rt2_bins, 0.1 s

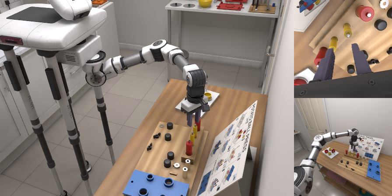R 798 -132 166, -1 0 -100, -54 -84 0, 33. Base. Camera 1005 -1051 967, -34 74 -58, 92 38 -6

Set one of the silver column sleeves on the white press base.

0 130 107 126 129 129 124 178 128 128 128
